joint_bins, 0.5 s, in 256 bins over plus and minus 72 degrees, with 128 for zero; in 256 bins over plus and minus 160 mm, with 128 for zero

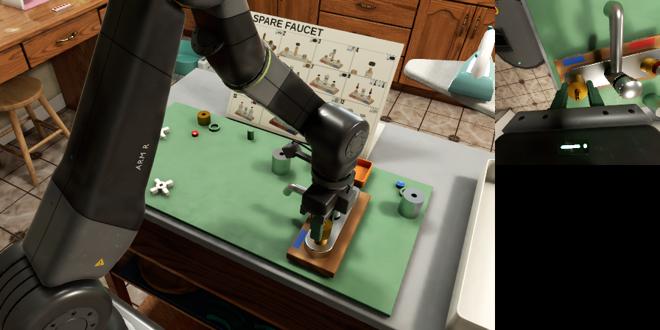R joints 16 40 96 0 44 -102, 479 -189 92, 0 0 -100, 100 -7 0, 35. Torso joints 491. Base. Camera -39 -360 715, 63 41 -66, 55 -84 0

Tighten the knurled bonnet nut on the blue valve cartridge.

128 128 128 128 128 230 58 128 128 128 128
